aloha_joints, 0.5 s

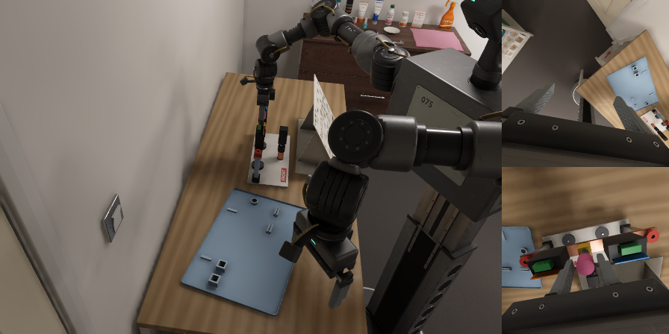R joints 75 102 -107 89 -58 3 -70, 205 -722 1021, 0 0 -100, -53 -85 0, 42. L joints 126 9 -127 72 -74 43 147, 608 176 1339, 0 0 -100, 0 -100 0, 110. Torso joints 936. Base. Camera 929 482 1952, -37 -65 -66, -89 46 5
[2.205, 0.162, -2.219, 1.250, -1.286, 0.754, 2.558, 1.00, 1.314, 1.781, -1.866, 1.557, -1.021, 0.057, -1.226, 0.39, 0.936, 0.000, 0.000, 0.000]

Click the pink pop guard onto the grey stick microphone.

[2.201, 0.155, -2.225, 1.238, -1.286, 0.759, 2.552, 1.00, 1.318, 1.768, -1.636, 1.562, -1.259, 0.053, -1.215, 0.70, 0.936, 0.000, 0.000, 0.000]
